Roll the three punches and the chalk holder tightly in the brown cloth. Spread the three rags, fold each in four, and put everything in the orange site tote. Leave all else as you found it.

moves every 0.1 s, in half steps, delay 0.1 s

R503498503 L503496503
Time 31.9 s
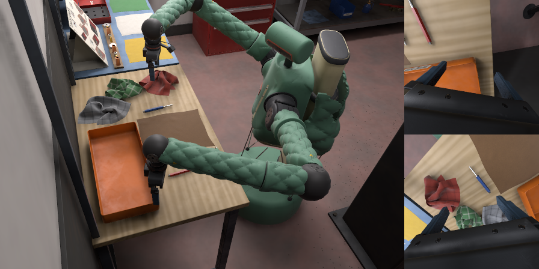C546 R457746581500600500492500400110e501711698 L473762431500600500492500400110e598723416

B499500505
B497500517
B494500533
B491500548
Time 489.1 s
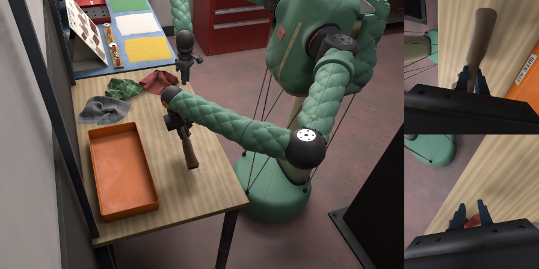C546 R492767591504599487462489408028e484670717 L494759492521598507407522470015e583684415

L498496458502500491500e496504502
L498496458502500491500e496502502
L498496458501500493500e492500503
L496498456502500491500e492502503
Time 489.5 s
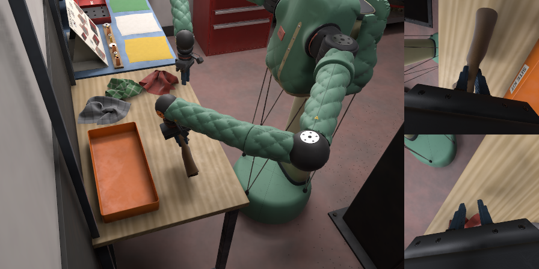C546 R492766591504599487462489408028e484670717 L493760483527596509409529471015e585684414

L496496456502500491500
L498496458501500490500
L498496458501500490500
L498496458502500491500
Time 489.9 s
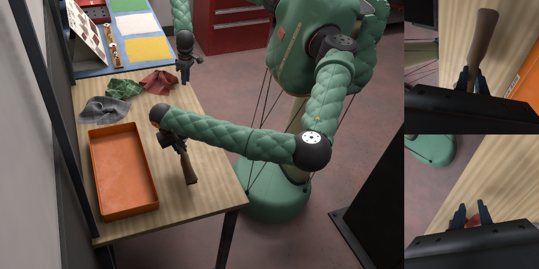C546 R492766591504599487462489408028e484670717 L492760474533594511411535472015e586684414

L496496459501500493500
L498496466501500493500
L499496477
L501494487500500497500
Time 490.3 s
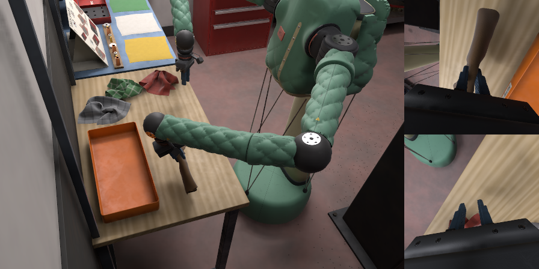C546 R492766591504599487462489408028e484670717 L491760465538591512413540472015e587685414

L501494496
hold
hold
hold
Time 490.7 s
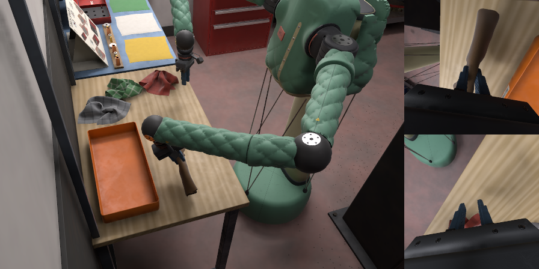C546 R492766591504599487462489408028e484670717 L491760463539591512413541472015e587685414

L500494503501500499500
L500494506
hold
hold
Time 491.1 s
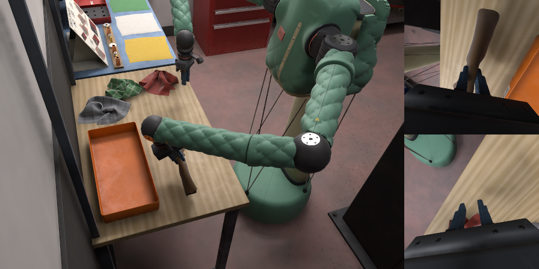C546 R492766591504599487462489408028e484670717 L491761463540591513414542473015e586685414

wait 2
L500494503499500499500e482498508
L499496501497500497500e474496511
L494496500497502495500
L490498499495504490500
